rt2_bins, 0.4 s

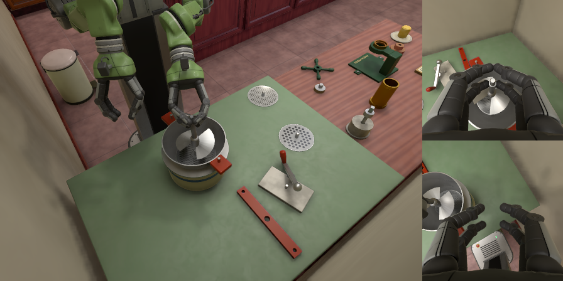R 411 -208 219, 44 -21 -88, -41 -91 1, 26, tips 18 -21 146, 18 21 146, -18 21 147, -18 -21 146. L 531 -74 219, 78 -30 -56, -36 -93 -1, 0, tips 18 8 144, 18 -6 144, -18 -13 146, -18 13 146. Base. Camera 930 -243 707, -53 29 -80, 51 86 -3

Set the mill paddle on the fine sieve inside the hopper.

0 128 128 128 128 128 128 203 128 128 128 128 128 128 128 128 128 128 128 128 128 128 118 127 128 127 255 128 128 128 128 128 128 128 128 128 128 128 128 128 128 128
